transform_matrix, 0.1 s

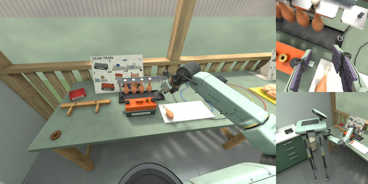R 725 23 931, 39 37 -84, 71 -71 2, 53. Base. Head 18 40. Camera 237 26 1319, 73 23 -64, 30 -95 0
matrix: 0.590 0.705 0.393 0.725 0.601 -0.709 0.369 0.023 0.539 0.018 -0.842 0.931; gripper: 0.053
base: 0.000 0.000 0.000
head: 0.307 0.698

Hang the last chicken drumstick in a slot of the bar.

matrix: 0.678 0.656 0.331 0.709 0.606 -0.754 0.253 0.006 0.415 0.029 -0.909 0.931
